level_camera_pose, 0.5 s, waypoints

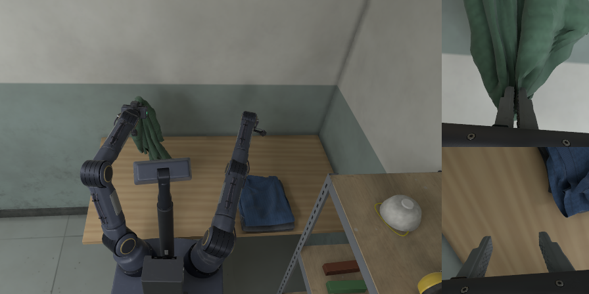R 245 1390 1455, 4 99 15, -24 15 -96, 60. L -302 1100 1382, 3 36 93, -100 1 3, 4. Base. Camera 1603, 6 70 72, 100 -8 0
R561848614504599515476515404060 L424775596503536593400501503004 B500500500

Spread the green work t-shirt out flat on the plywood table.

R562848614504599515475515404060 L426775596503537593400500504001 B497509509
